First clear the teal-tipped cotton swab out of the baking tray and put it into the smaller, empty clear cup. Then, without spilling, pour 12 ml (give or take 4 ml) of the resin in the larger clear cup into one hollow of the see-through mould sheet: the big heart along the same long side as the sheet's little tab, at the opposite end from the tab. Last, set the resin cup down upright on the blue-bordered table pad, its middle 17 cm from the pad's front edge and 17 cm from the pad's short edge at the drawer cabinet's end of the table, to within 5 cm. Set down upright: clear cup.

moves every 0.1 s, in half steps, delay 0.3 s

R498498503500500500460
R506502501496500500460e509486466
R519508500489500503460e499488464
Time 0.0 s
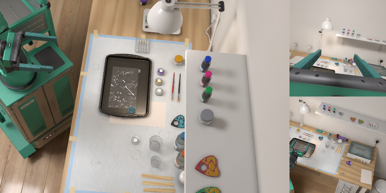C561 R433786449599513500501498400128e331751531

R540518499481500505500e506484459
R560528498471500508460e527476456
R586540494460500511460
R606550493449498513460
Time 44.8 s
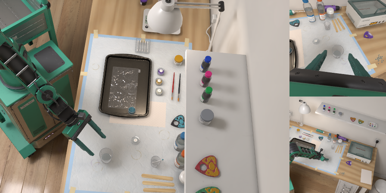C561 R474879392558574466449500414084e373746451

hold
hold
hold
hold
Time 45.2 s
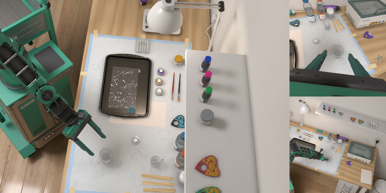C561 R474879392558574466449500414084e373746451

hold
hold
hold
hold
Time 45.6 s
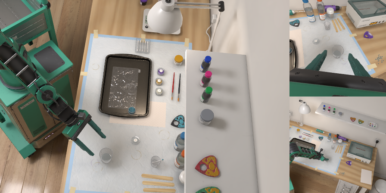C561 R474879392558574466449500414084e373746451

hold
hold
hold
hold
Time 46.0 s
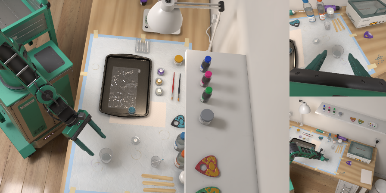C561 R474879392558574466449500414084e373746451

done
